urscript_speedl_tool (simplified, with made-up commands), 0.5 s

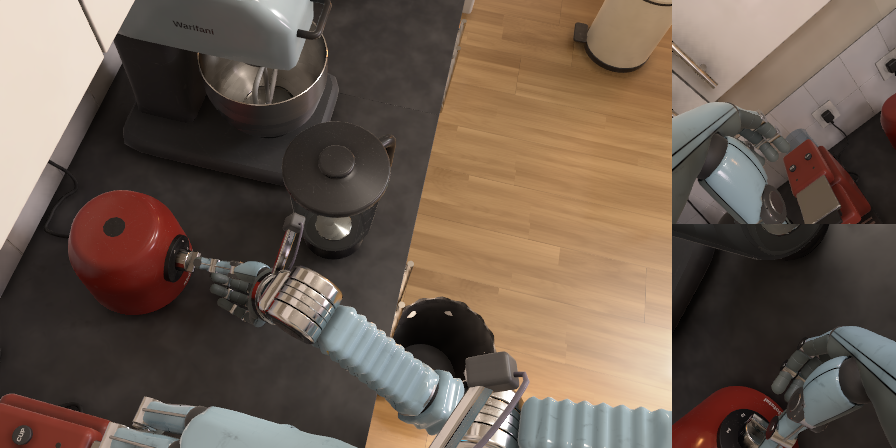R -160 845 332, -94 11 33, 18 96 22, 55, tips 16 53 128, 25 125 128, 7 125 127, -11 126 122, -28 129 106. L -64 486 41, 0 100 0, 97 0 -25, 108, tips 16 -23 126, 25 -155 127, 6 -155 127, -11 -156 122, -28 -156 103. Camera 1847, 2 90 43, 100 -2 0

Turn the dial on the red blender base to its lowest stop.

right: speedl(in_tool([0.000, 0.006, 0.053, 0.00, 0.00, 0.00]), a=5)
right: rq_move(125)
right: set_thumb([0.001, 0.001, 0.000])
right: set_index([0.000, -0.002, 0.000])
right: set_middle([0.000, -0.002, 0.000])
right: set_ring([0.000, 0.000, 0.000])
right: set_little([0.000, -0.002, 0.000])
left: speedl(in_tool([0.000, 0.000, 0.000, 0.00, 0.00, 0.00]), a=5)
left: rq_move(0)
left: set_thumb([0.000, 0.000, 0.000])
left: set_index([0.000, 0.000, 0.000])
left: set_middle([0.000, 0.000, 0.000])
left: set_ring([0.000, 0.000, 0.000])
left: set_little([0.000, 0.000, 0.000])
